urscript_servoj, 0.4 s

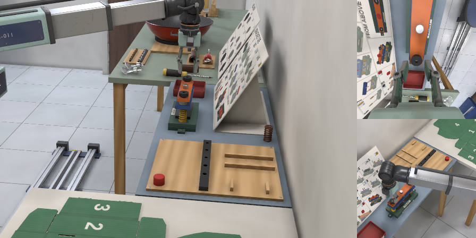R joints -27 96 160 160 0 -96 110, 742 348 956, 0 -1 -100, -99 -12 0, 39. Torso joints 609. Camera 813 -1337 1487, -5 92 -39, 100 7 4
servoj([-0.4678, 1.6790, 0.160, 0.160, -0.0042, -1.6823, 1.9212])
rq_move(151)
set_torso([0.609])

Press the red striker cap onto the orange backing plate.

servoj([-0.3977, 1.7268, 0.147, 0.147, -0.0046, -1.7288, 1.7707])
rq_move(141)
